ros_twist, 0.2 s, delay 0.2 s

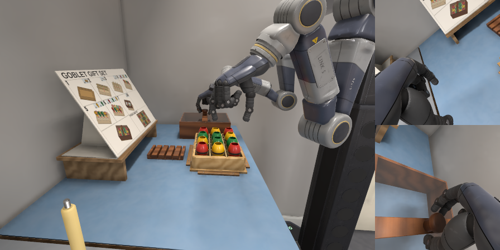R 440 -276 128, 0 -18 -98, 86 -50 9, 40, tips 16 19 124, 24 73 126, 6 73 125, -10 40 66, -21 39 60. L 378 283 251, 0 0 -100, -100 0 0, 39, tips 15 -10 125, 15 -83 125, 7 -44 74, -10 -40 66, -21 -39 60. Base. Camera 440 719 364, 9 -95 -30, -100 -9 -1

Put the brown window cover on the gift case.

right_twist: {linear: {x: 0.000, y: 0.000, z: 0.000}, angular: {x: 0.00, y: 0.00, z: 0.00}}
right_gripper: {position: 0.025}
right_thumb: {thumb_x: 0.000, thumb_y: 0.014, thumb_z: 0.000}
right_index: {index_x: 0.000, index_y: -0.019, index_z: 0.000}
right_middle: {middle_x: 0.001, middle_y: -0.016, middle_z: 0.000}
right_ring: {ring_x: 0.000, ring_y: 0.000, ring_z: 0.000}
right_little: {little_x: 0.000, little_y: 0.000, little_z: 0.000}
left_twist: {linear: {x: 0.000, y: 0.000, z: 0.000}, angular: {x: 0.00, y: 0.00, z: 0.00}}
left_gripper: {position: 0.039}
left_thumb: {thumb_x: 0.000, thumb_y: 0.000, thumb_z: 0.000}
left_index: {index_x: 0.000, index_y: 0.000, index_z: 0.000}
left_middle: {middle_x: 0.000, middle_y: 0.000, middle_z: 0.000}
left_ring: {ring_x: 0.000, ring_y: 0.000, ring_z: 0.000}
left_little: {little_x: 0.000, little_y: 0.000, little_z: 0.000}
cmd_vel: {linear: {x: 0.000, y: 0.000}, angular: {z: 0.00}}
